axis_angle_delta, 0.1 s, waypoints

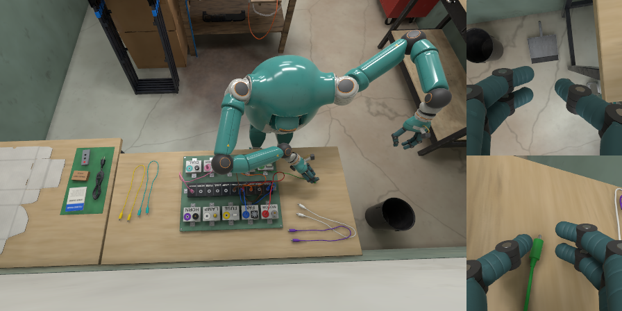R 379 140 879, 36 73 -58, 89 -8 45, 21, tips 0 -20 145, 12 19 147, -12 18 146. L 296 477 1064, 33 -1 -94, -17 -98 -5, 20, tips 0 19 146, 12 -18 147, -12 -18 147. Base. Camera 693 -267 1951, -38 0 -93, 2 100 -1

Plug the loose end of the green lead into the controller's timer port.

right position: 0.1 0.2 -0.6; rotation: 0.98 0.06 -0.19 0.6; thumb: 0.0 0.1 0.0; index: 0.0 -0.1 0.0; middle: 0.0 0.0 0.1
left position: 0.0 0.0 0.0; rotation: -0.36 0.92 0.16 0.4; gripper: 2.0; thumb: 0.0 0.0 0.0; index: 0.0 0.0 0.0; middle: 0.0 0.0 0.0
base: -0.1 0.0 0.0
